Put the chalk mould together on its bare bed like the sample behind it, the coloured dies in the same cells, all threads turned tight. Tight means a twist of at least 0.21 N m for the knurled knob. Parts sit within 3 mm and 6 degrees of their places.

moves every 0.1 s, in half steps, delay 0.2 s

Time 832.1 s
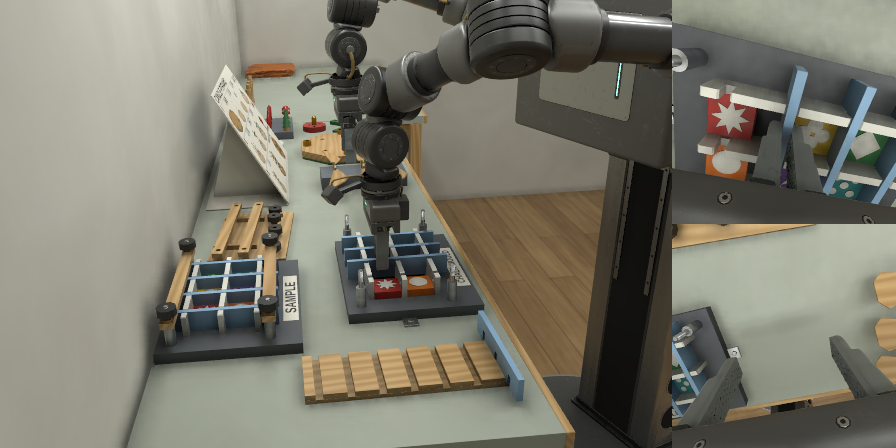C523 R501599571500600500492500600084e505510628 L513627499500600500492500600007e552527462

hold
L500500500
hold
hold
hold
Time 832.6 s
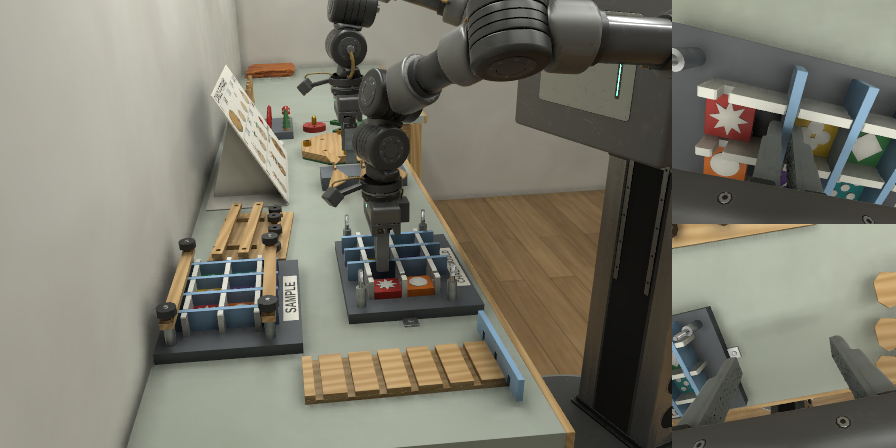C523 R501599571500600500492500600084e505510628 L513628499500600500492500600007e552527462

L500500500500500500510
hold
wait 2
L500490500
L500468500
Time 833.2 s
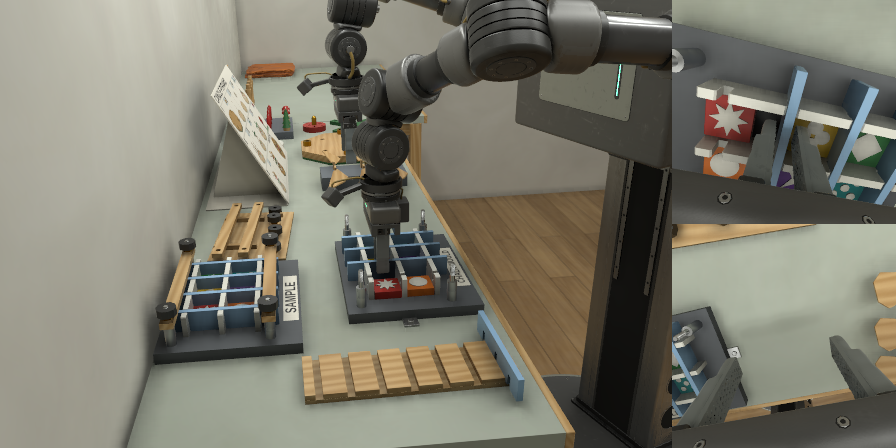C523 R501599571500600500492500600084e505510628 L513628500500600500492500600017e551527462

L503454495500490500500
L509458482500466500500
L513474469500438500500
L517488457500414500500
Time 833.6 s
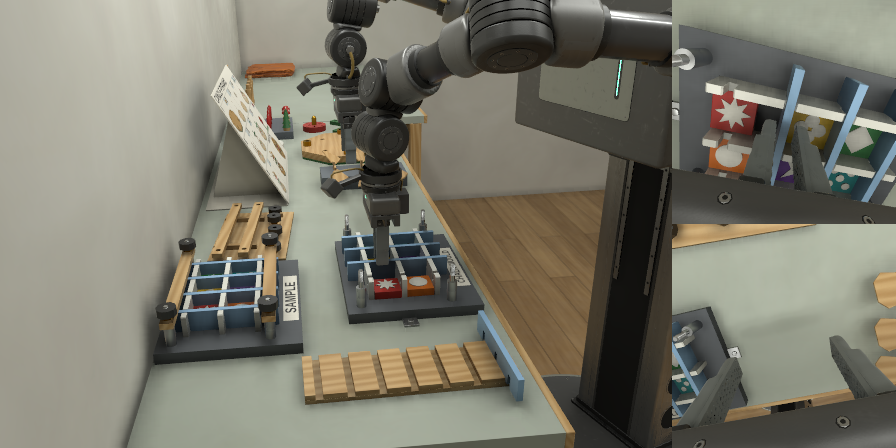C523 R501599571500600500492500600084e505510628 L513622499500600500487500599017e553523460

L519500452500400500526
L520502450500396500500e516518441
L520504450500394500500e518520440
L520504450500394500500e519508447
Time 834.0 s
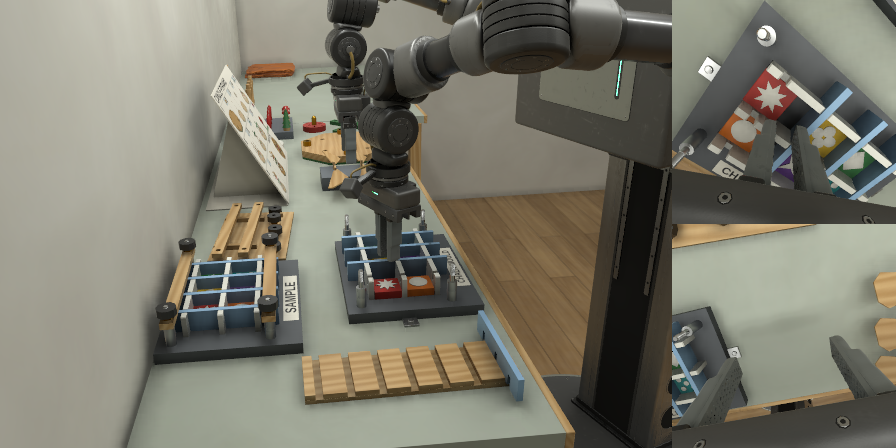C523 R501599571500600500492500600084e505510628 L516620491500600500434500575028e555526449

L521510452500400500500e518502458
L516516459500412500500
L512530470500432500500
L506548483501464498500
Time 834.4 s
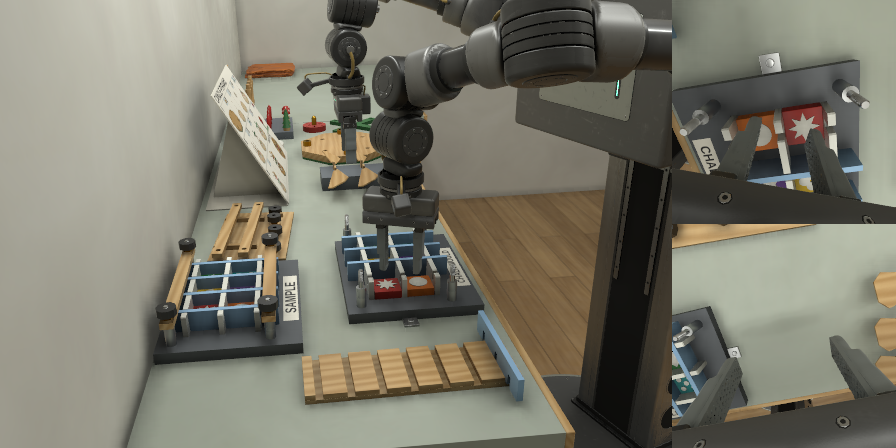C523 R501599571500600500492500600084e505510628 L520621481500600500401500515043e559527439

L504556497
L499540515
L497518530
L497502534
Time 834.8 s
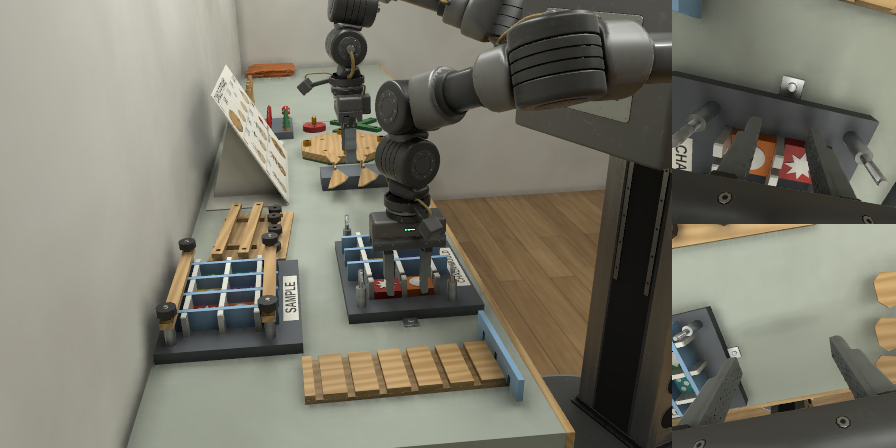C523 R501599571500600500492500600084e505510628 L522630478501600500400501492043e559535438

L498500530
L500500522
L500500513
hold
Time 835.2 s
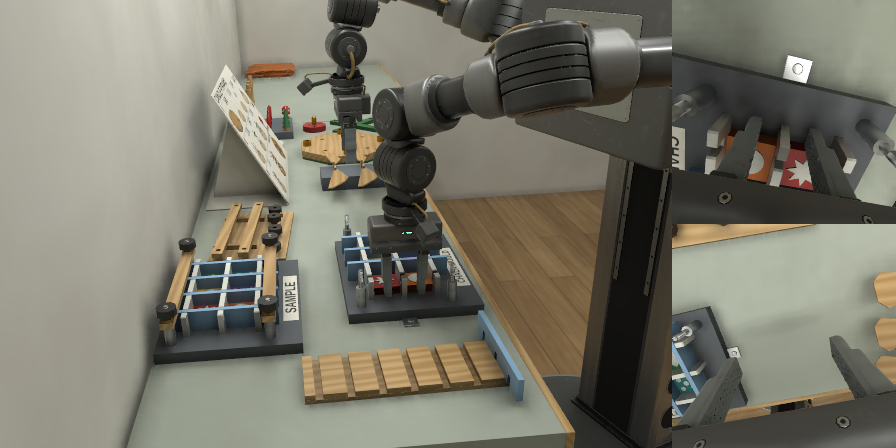C523 R501599571500600500492500600084e505510628 L521631484500600500400500492043e557536443

hold
L500500500
hold
L500498500
L500476496
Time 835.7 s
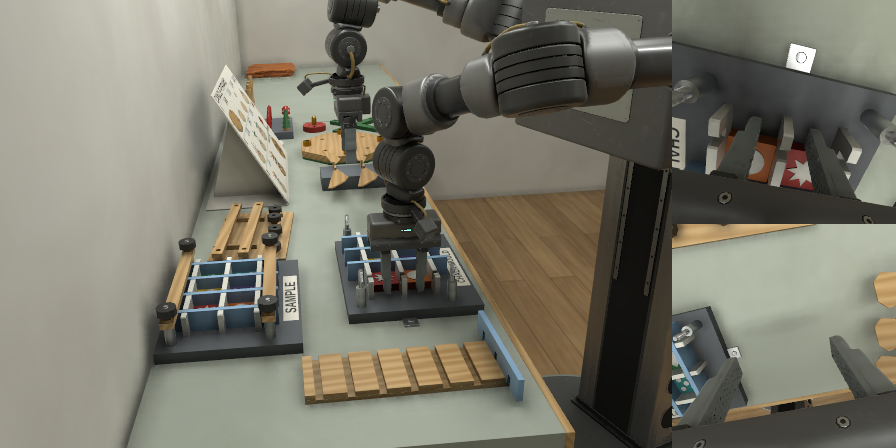C523 R501599571500600500492500600084e505510628 L521631485500600500400500492043e556536443

L503446488
L519434460e524448456
L540444428499498502481e542448429
L556468399
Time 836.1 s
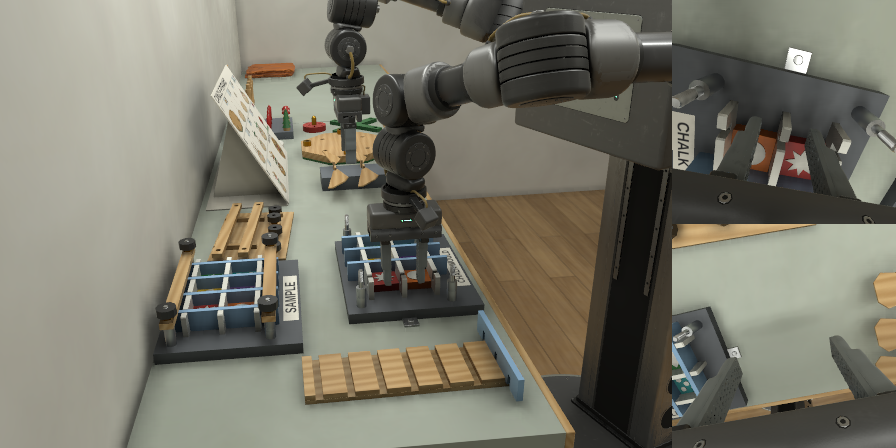C523 R501599571500600500492500600084e505510628 L522623482500600500400500492043e558530440

L564486384
L565492381
L567496381
L568496384
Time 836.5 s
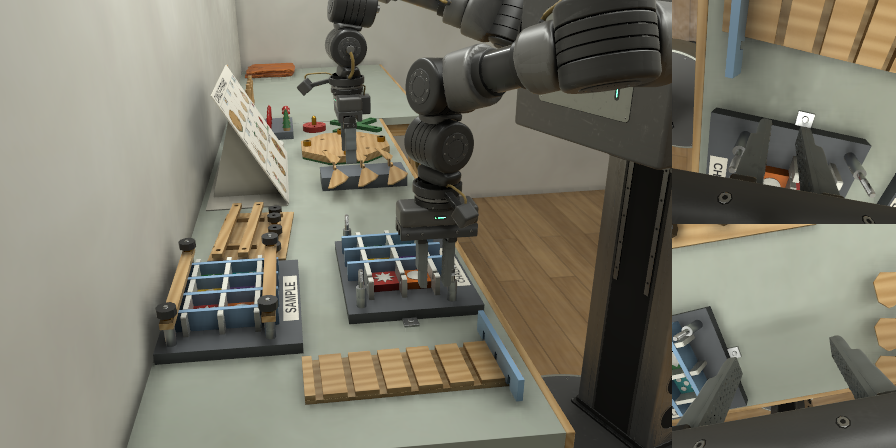C523 R501599571500600500492500600084e505510628 L534618461499600500400499491024e572525419

L566496383501498498500e593492419
L556496399e582488438
L543498421e568492453
L526500455e539498475
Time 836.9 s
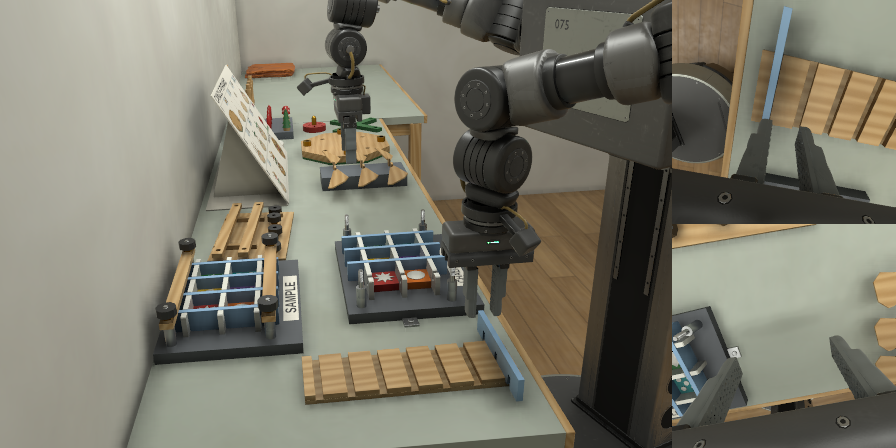C523 R501599571500600500492500600084e505510628 L547617438500600500400500490024e590524403

Le517502488
hold
hold
L500500500
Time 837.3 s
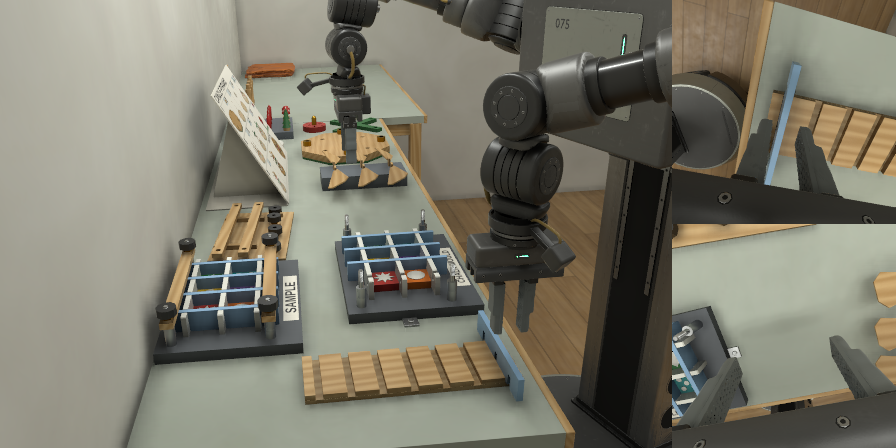C523 R501599571500600500492500600084e505510628 L550617432500600500400500491024e595524399

L500506500
L500524500
L500540500
L502548501
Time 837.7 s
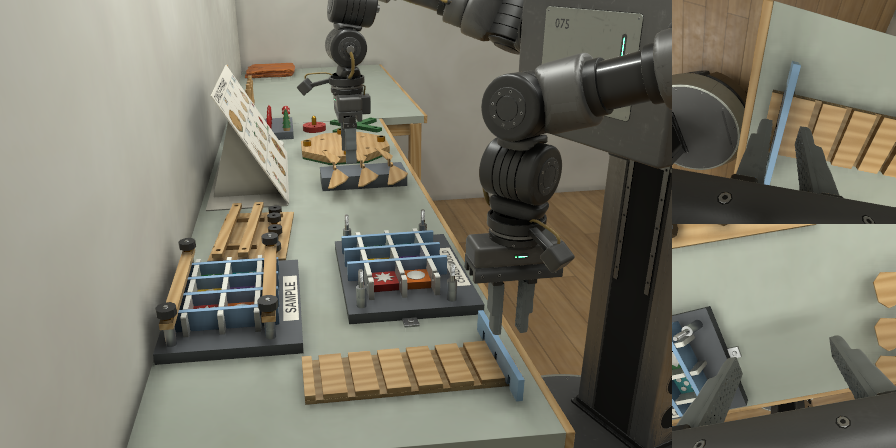C523 R501599571500600500492500600084e505510628 L550619432500600500400500491024e595525400

L500546500
L500544500
L500534500
L502518501
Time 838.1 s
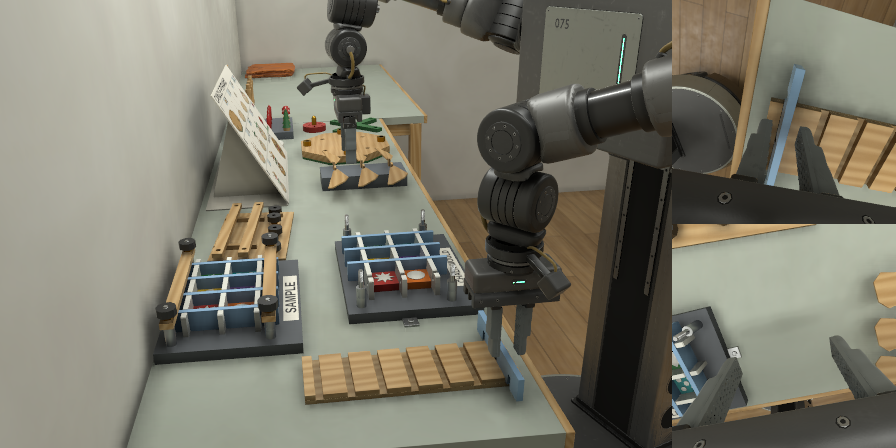C523 R501599571500600500492500600084e505510628 L550629432500600500400500491024e593532400

hold
L500500500
L500500500500500500476
hold
hold
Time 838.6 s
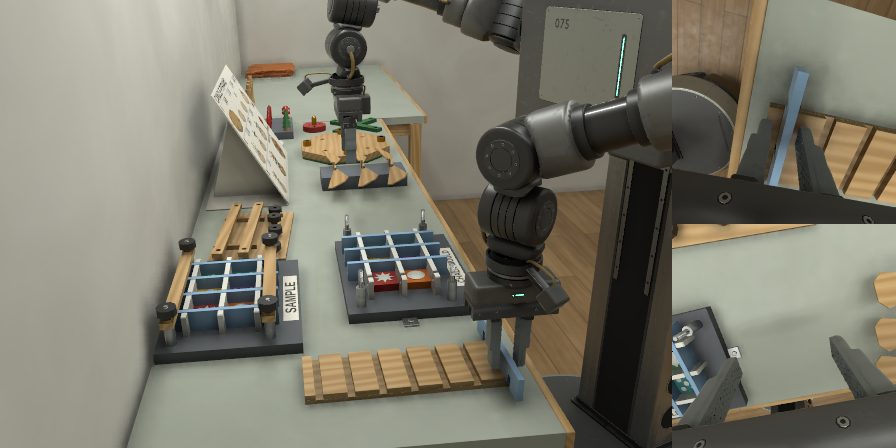C523 R501599571500600500492500600084e505510628 L550631432500600500400500491024e593533400

hold
L500498500
hold
hold
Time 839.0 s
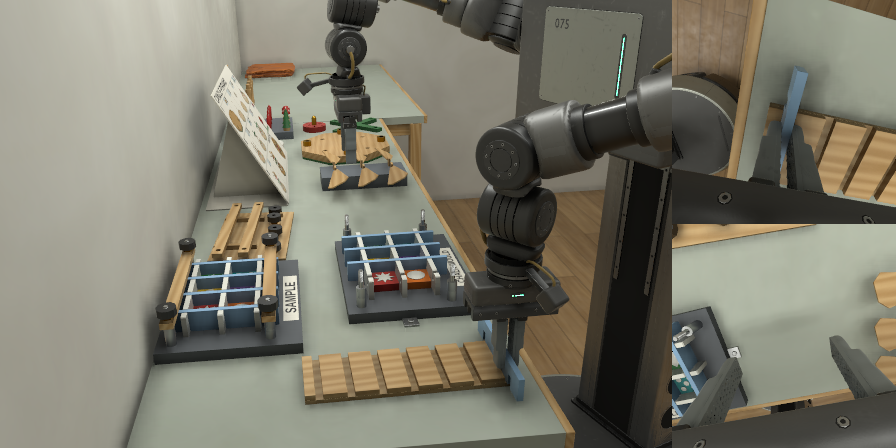C523 R501599571500600500492500600084e505510628 L550631432500600500400500491007e593533400

hold
L500474500
L499446502
L497412505e510438503
L495398515500496500500e504428511
L488410534500476500500e488422525
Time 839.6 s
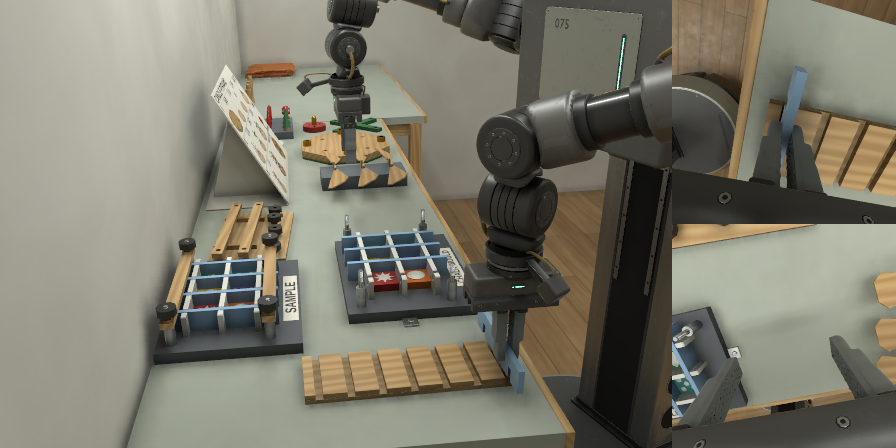C523 R501599571500600500492500600084e505510628 L550624432500600500400500491007e594527400

L478438554500452500500e465444539
L469466576501432498500e445470549
L461484592501422498500e433492554
L460494600500418500500e426486569
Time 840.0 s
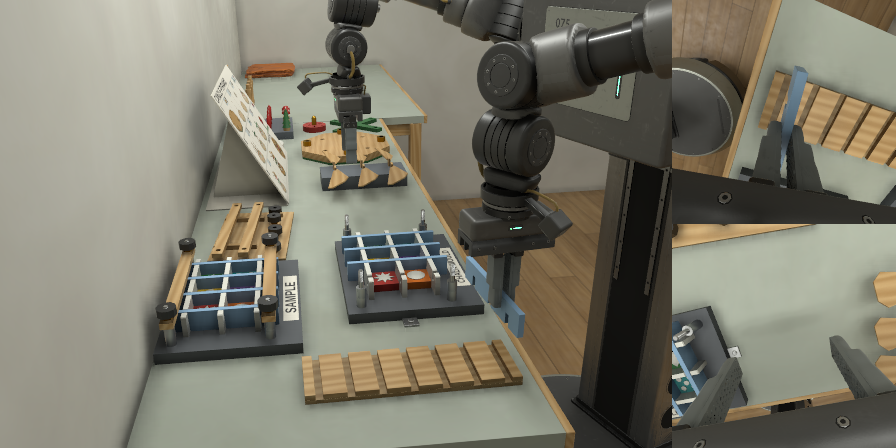C523 R501599571500600500492500600084e505510628 L547608440500600500405500469007e589516406

L460498600500418500500e427488576
L458498600502416501500e434492575
L459500602502416501500e435510573
L460500599500416500500e439516575
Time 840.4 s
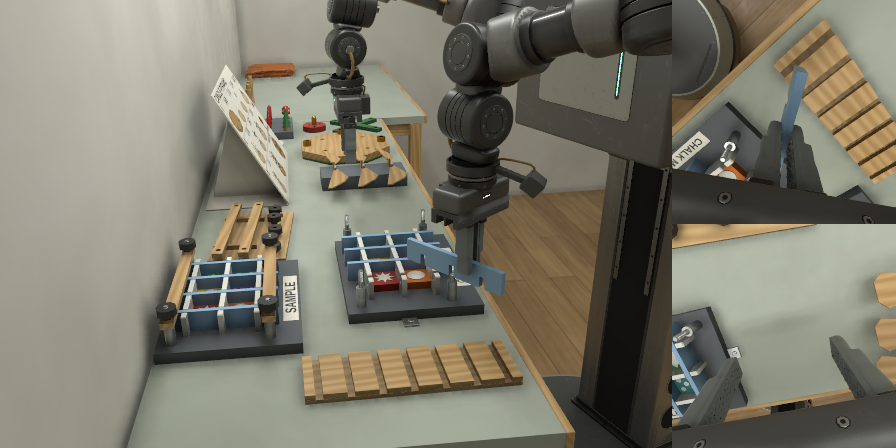C523 R501599571500600500492500600084e505510628 L539607460500600499436500423007e574514420

L460504594500418500500e443522575
L466520583500428500500e451528567
L474536567501442503500e460534558
L484550541501464503500e473540536
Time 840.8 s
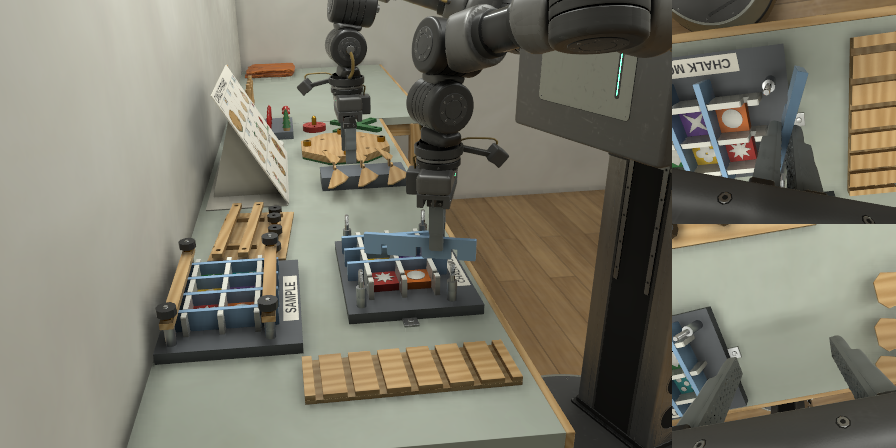C523 R501599571500600500492500600084e505510628 L531608479501600500487500401007e563518435

L493552519e484544514
L498536504e492532503
Le497512501
hold
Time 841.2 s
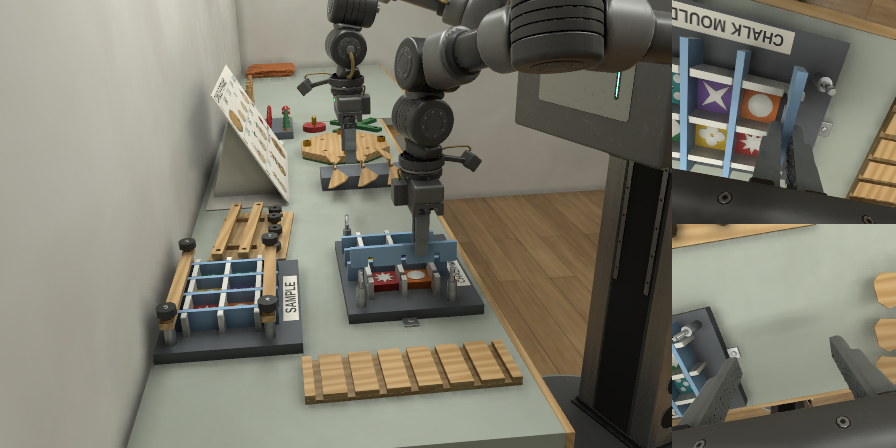C523 R501599571500600500492500600084e505510628 L528617487500600500509500400007e559525440

hold
hold
hold
L500500500
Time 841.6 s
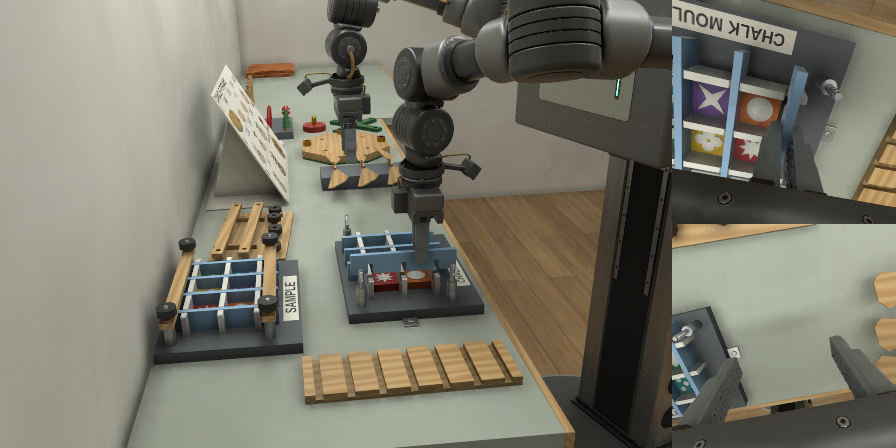C523 R501599571500600500492500600084e505510628 L528618487500600500508500400007e559525440

L499504502
L499508502498500499500
L500510500
L500512500
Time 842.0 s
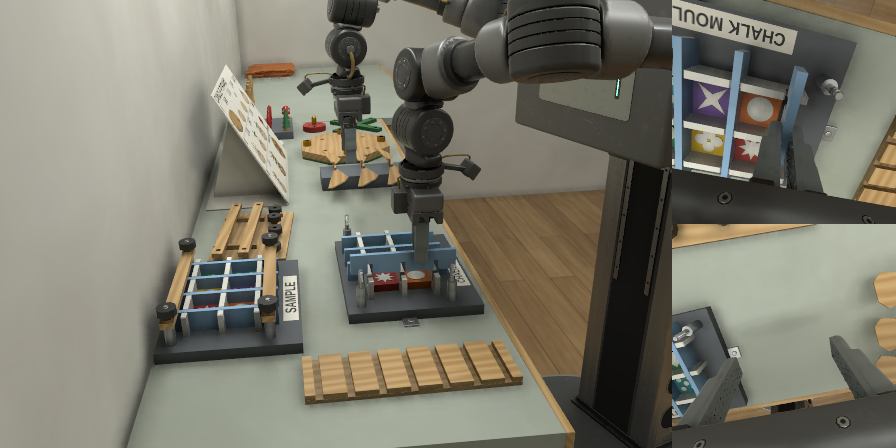C523 R501599571500600500492500600084e505510628 L527619487500600500508500400007e559526440

L500512500
L500512500
L500510500
L500510500
